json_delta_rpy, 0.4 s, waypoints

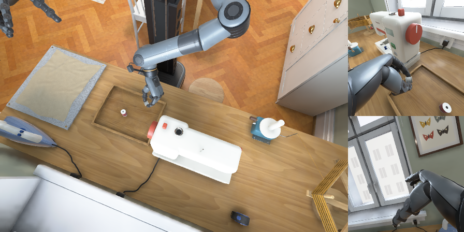R 568 -95 552, 49 76 -42, 85 -32 41, 96, tips 17 -13 122, 29 106 124, 6 107 125, -18 107 121. L 530 178 158, 40 -27 -88, -40 -91 9, 6, tips 16 -30 123, 25 -61 125, 6 -44 66, -13 -42 59. Camera 810 385 930, -32 -8 -94, -35 94 4

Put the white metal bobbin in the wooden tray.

{"right": {"position": {"x": 0.1, "y": 0.0, "z": -0.1}, "rotation": {"roll": 0.1, "pitch": 0.0, "yaw": 0.0}}, "left": {"position": {"x": 8.7, "y": -57.6, "z": -73.0}, "rotation": {"roll": -0.1, "pitch": -0.5, "yaw": -11.1}, "grip": 0.00, "thumb": {"thumb_x": 2.8, "thumb_y": -11.2, "thumb_z": -2.9}, "index": {"index_x": -1.0, "index_y": 11.0, "index_z": -3.9}, "middle": {"middle_x": 0.0, "middle_y": 0.0, "middle_z": -3.0}, "ring": {"ring_x": 0.0, "ring_y": -1.0, "ring_z": -2.0}}}
